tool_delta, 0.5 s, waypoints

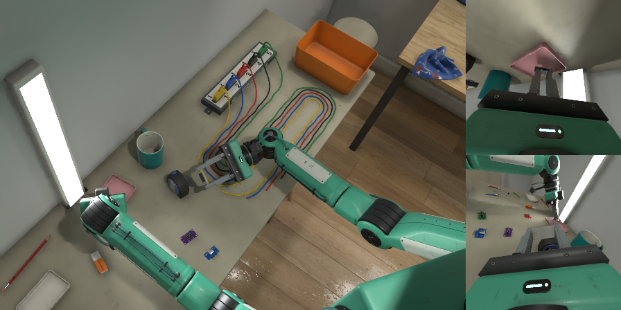R 61 1095 589, -86 17 -48, -49 -49 72, 44. L -204 1172 540, -12 82 57, -98 0 -21, 12. Camera 1219, 11 85 51, 99 -13 0

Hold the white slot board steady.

R500501500499500500490 L502500503500500500488
